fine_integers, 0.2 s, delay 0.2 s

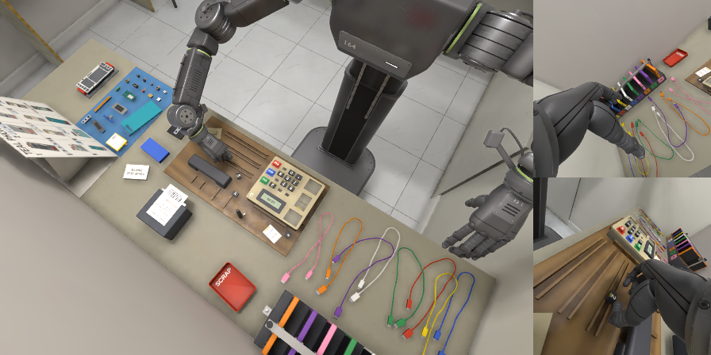R 474 -282 865, 0 0 -100, -2 100 1, 18, tips 14 18 90, 14 60 91, 5 36 62, -8 34 55, -18 32 50. L 423 331 1208, 0 0 -100, -100 0 0, 81, tips 13 10 103, 18 -89 104, 3 -90 105, -11 -90 102, -24 -88 86. Base. Camera 711 111 1738, -28 -23 -93, -58 81 -3
47446,-28238,86504,391,-31383,-78,1767,1367,1811,9026,1384,6038,9137,544,3638,6241,-836,3391,5540,-1811,3249,4989,42340,33134,120782,22207,-22199,-20,8060,1265,1036,10330,1773,-8905,10425,335,-8955,10524,-1054,-9010,10210,-2367,-8788,8574,0,0,0

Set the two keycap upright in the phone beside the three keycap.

47417,-28182,84031,381,-31408,35,1480,1367,2111,9026,1384,5738,9137,545,3639,6251,-843,3412,5502,-1790,3237,4977,42355,33125,120779,22200,-22195,-13,8060,1265,1036,10330,1773,-8905,10425,335,-8955,10524,-1054,-9010,10210,-2367,-8788,8574,-10,-16,1
